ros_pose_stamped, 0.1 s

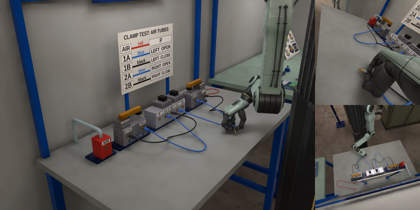R 155 -214 7, -2 14 -99, 99 15 0, 0, tips 23 43 126, 24 71 128, 8 52 82, -13 48 73. Base. Camera 407 1104 689, 9 -92 -38, -100 -8 -2
pose: {position: {x: 0.1554, y: -0.2141, z: 0.0070}, orientation: {x: -0.649, y: -0.757, z: -0.047, w: 0.056}}
gripper: {position: 0.0000}
thumb: {thumb_x: 0.0227, thumb_y: 0.0432, thumb_z: 0.1264}
index: {index_x: 0.0244, index_y: 0.0706, index_z: 0.1285}
middle: {middle_x: 0.0078, middle_y: 0.0524, middle_z: 0.0820}
ring: {ring_x: -0.0132, ring_y: 0.0483, ring_z: 0.0729}
base: {forward: 0.0000, left: 0.0000, turn_left: 0.000}

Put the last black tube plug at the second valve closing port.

pose: {position: {x: 0.1574, y: -0.2152, z: 0.0219}, orientation: {x: -0.679, y: -0.731, z: -0.046, w: 0.057}}
thumb: {thumb_x: 0.0227, thumb_y: 0.0446, thumb_z: 0.1262}
index: {index_x: 0.0245, index_y: 0.0686, index_z: 0.1282}
middle: {middle_x: 0.0078, middle_y: 0.0524, middle_z: 0.0780}
ring: {ring_x: -0.0132, ring_y: 0.0493, ring_z: 0.0706}
